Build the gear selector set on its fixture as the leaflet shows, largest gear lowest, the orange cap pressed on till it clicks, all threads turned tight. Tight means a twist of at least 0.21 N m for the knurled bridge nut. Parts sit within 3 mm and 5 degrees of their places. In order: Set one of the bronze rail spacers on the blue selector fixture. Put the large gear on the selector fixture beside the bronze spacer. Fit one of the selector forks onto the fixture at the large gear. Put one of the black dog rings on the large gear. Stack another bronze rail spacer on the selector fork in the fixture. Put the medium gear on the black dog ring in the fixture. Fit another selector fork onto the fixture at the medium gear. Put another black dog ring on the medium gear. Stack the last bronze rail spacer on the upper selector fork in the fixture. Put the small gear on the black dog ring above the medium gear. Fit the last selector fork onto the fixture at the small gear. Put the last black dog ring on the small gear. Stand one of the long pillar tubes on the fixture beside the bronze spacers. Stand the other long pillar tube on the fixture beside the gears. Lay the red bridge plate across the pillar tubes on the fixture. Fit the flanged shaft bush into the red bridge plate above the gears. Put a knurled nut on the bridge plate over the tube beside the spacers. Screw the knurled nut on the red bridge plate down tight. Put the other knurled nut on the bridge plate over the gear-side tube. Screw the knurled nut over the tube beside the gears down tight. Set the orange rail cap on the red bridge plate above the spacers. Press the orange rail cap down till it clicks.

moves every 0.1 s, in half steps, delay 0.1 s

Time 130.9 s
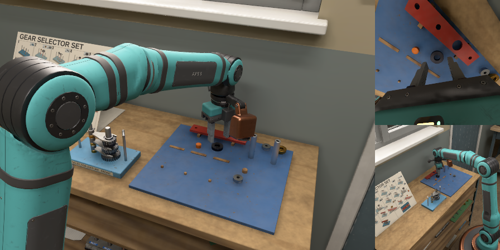C532 R530645464501600500586499551049

hold
R498508500
R496520499
R496534499500500502500
R497540497
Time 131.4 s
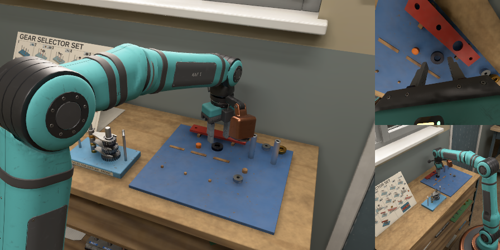C532 R530647464501600500586499551049

R499534498
R499524498
hold
hold
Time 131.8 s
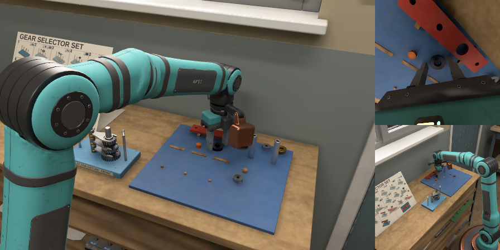C532 R529653464500600500586500551049

hold
R498498500500500500480
hold
hold
